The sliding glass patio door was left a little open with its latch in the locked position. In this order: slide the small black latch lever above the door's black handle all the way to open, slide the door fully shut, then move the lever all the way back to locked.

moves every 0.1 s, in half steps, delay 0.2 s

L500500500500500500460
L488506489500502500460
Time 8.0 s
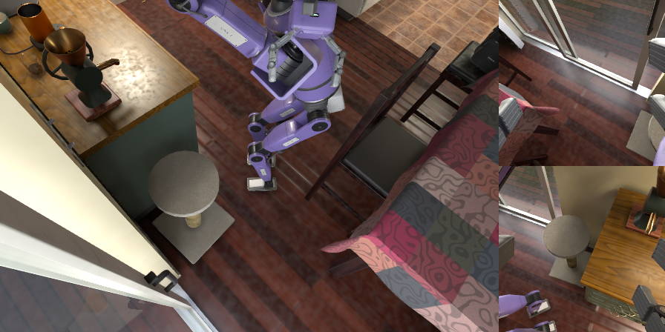C563 R478629505471565430415516550128e492652603 L546626370498567426400506508128e473619438

L474516472498506501460
L455528452498510501460
L440536438498514501460
L434540433497516503460
L432540431495516504468
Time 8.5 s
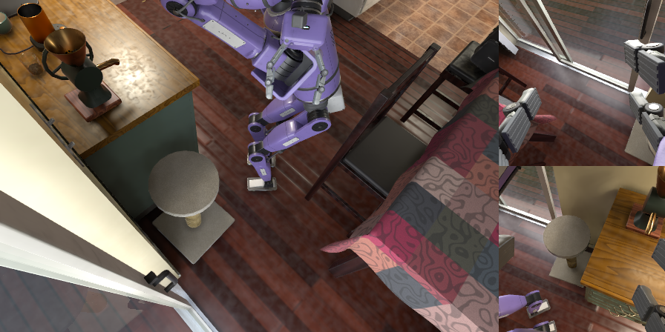C563 R478629505471565430415516550128e492652603 L537632360492566426401505515075e470624436

L432540431495516504500
L434540430498518504500
L434540430498518504500
L432540431497516503500
L432540431495516504500
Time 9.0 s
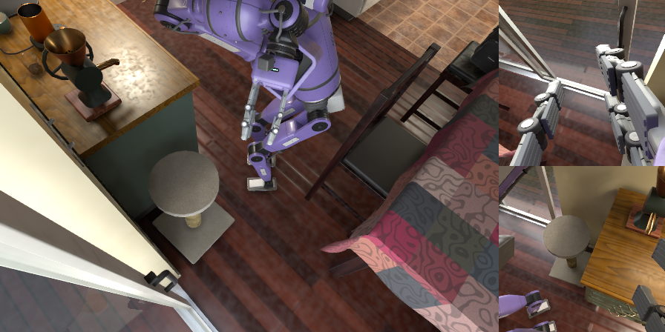C563 R478629505471565430415516550128e492652604 L519643341479565427404502530043e466631432

L431540433495518504500
L432540431497518503500
L434540430497516503500
L433540428495516504500
L431540430495516504500
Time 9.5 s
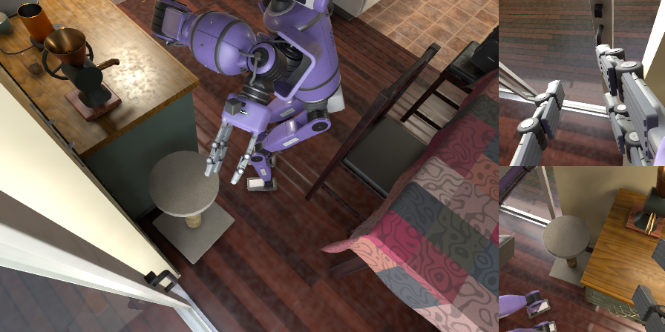C563 R478629505471565430415516550128e492652604 L501654322467562429410501543043e465637425

L432540431497516503500
L432538431497516503500
L432540431495518504500
L432540431495518504500
L442534439497514503500
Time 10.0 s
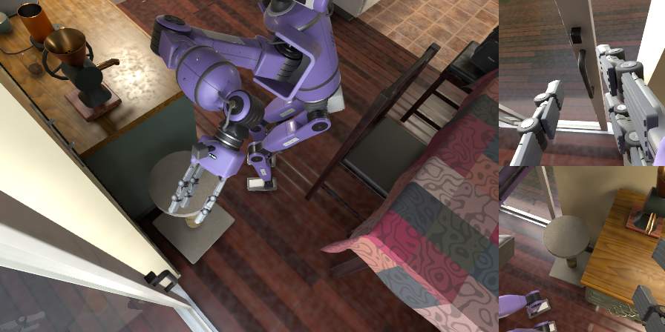C563 R478629505471565430415516550128e492652604 L482665303455559434418500557043e465642414

L456526453497510503500
L473514473
L490504491498502501500
hold
hold
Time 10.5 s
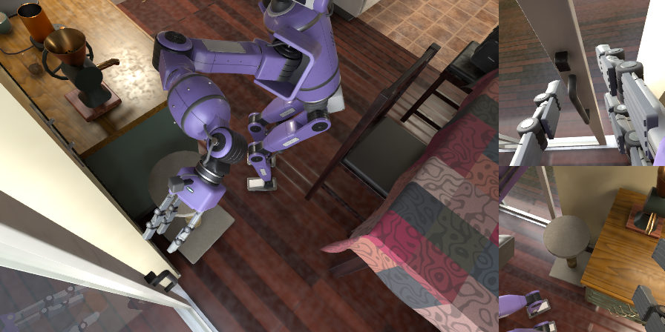C563 R478629505471565430415516550128e492652603 L472671293449558436422500563043e466646407

L497504497
L487530485
L477558472500502500500
L467574460e498536478
L463574453e501534476
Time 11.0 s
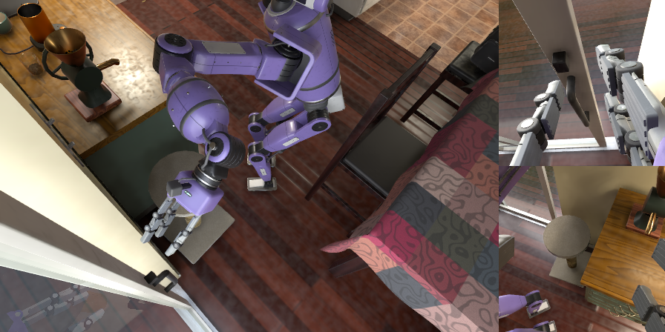C563 R478629506471565430415516550128e492652603 L470677290448557437423500564043e466649405

L465556458
L474534469
L485514482
L492498491
L497482497
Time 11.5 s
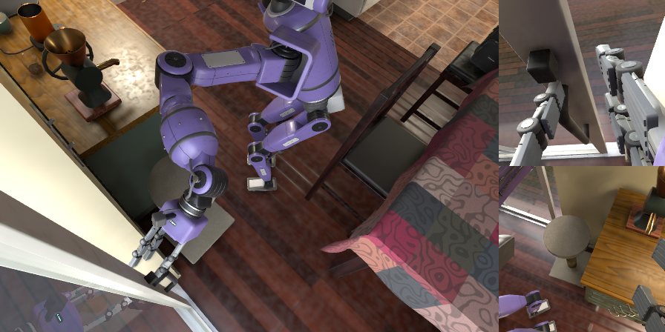C563 R478629505471565430415516550128e492652603 L462690280448557437423500564043e467656399

L500470500
L500464500
L500460500
L500462500
L500466500
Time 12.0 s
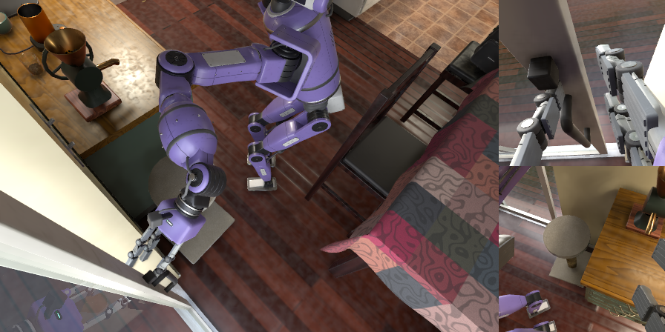C563 R478629505471566430415516550128e492652603 L462683280448558437423500564043e468653399

L500468500
L500460500
L500458500
hold
L500458500
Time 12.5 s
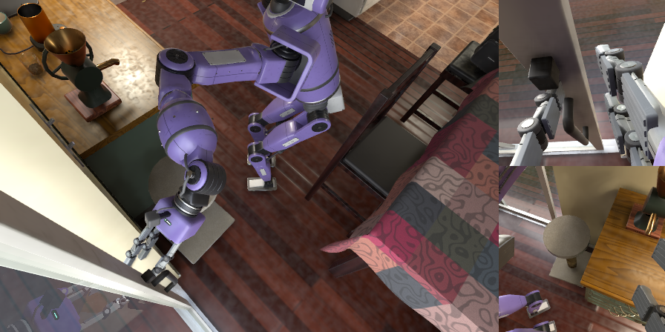C563 R477629504472566430415516550128e492652603 L462681280448560439422497563042e469651398

hold
L501462502
L504486505
L509510508
L530524511e492512509
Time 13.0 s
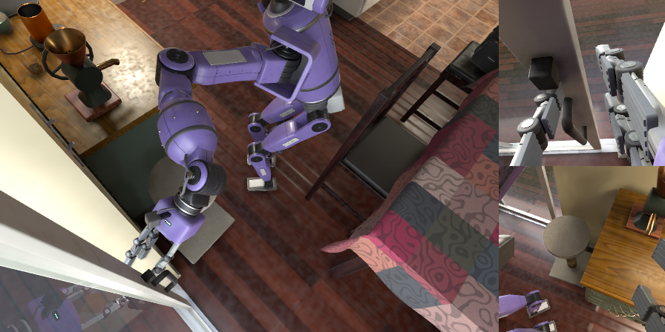C563 R477628505471566430415516550128e492652603 L462681280448559439423497563042e468651398

L546540509494500499500
L544558497493500504500
L534576487494500505500
L516586484494500505500
L501588486494500505466e502544480
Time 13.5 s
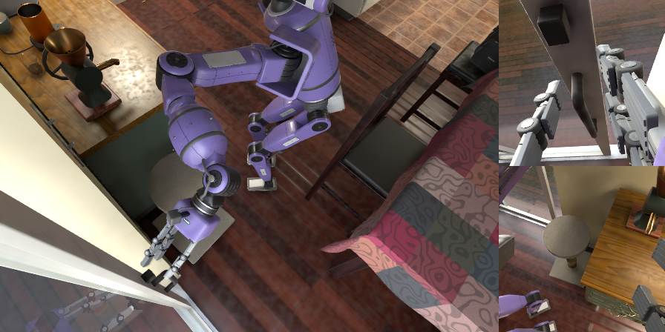C563 R478629505471565430415517550128e492652603 L471693280446553435423500563043e468657397

L495576491e501536486
L495554494498500501500e501526492
L496530498
L497512503
L489502512
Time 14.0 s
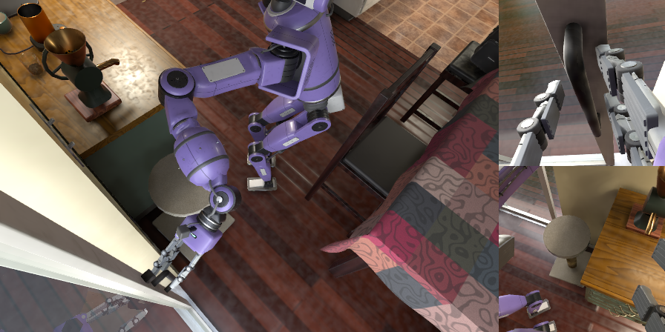C563 R478629505471565430415517550128e493652604 L471710278445550433423500564035e468665394

L480498519
L469498531
L459498542
L447498555
L436498566
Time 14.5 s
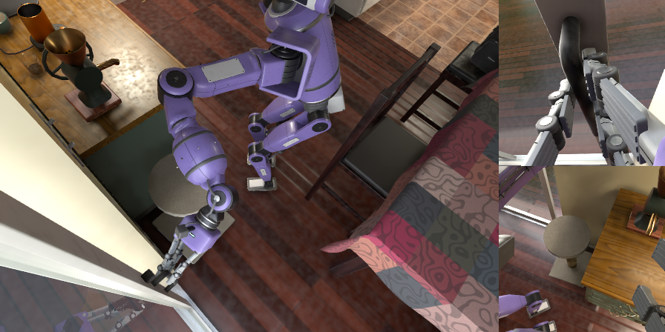C563 R479628504471566430415516550128e493652604 L470711278448550431421501561016e466666397

L428498576
L425498578e477486560
L428498576e480482561
L431498570
L437498565
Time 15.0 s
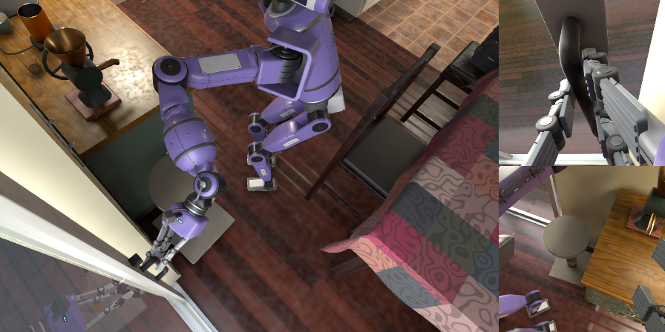C563 R478628504471566430415516550128e492652603 L460711289448549431421501561016e461665409

L442498559
L448498553
L453498550
L454498548
L456498547
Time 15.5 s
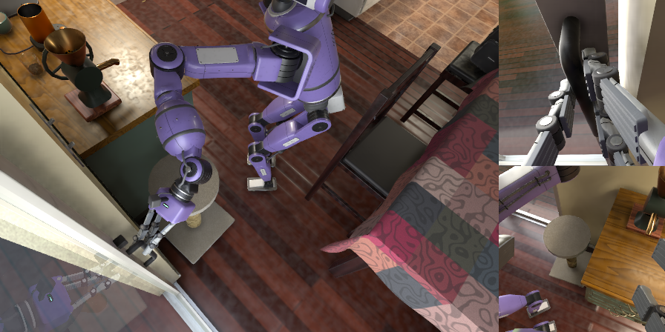C563 R478628505471566430415516550128e493652604 L451711297447549431421501561016e458665420

L461498540e496488527
Le498486517
hold
L468498534
L472498531503510500512
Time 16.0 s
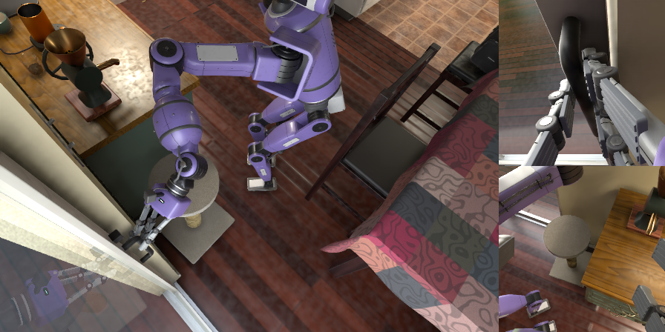C563 R479628504471566430415516550128e492652603 L449711299448549430420501560016e457664423

L486498517
L501498502
L506494501
L509484505
L513460510e504464507
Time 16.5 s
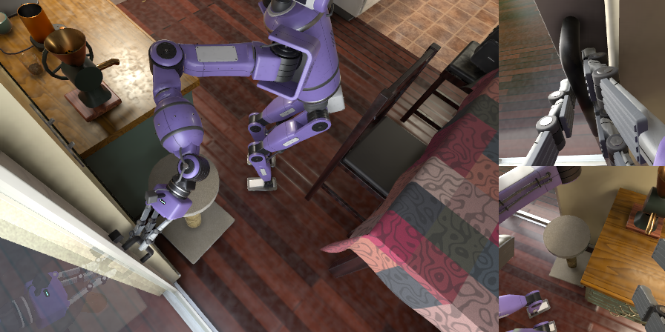C563 R478629506471565430415517550128e492652604 L450711299445549433423500563022e458665420

L517436514e506446513
L518414516502500499500e512436514
L519402513503500497500e515432511
L520398502505500496500e518434503
L517404489e522438492
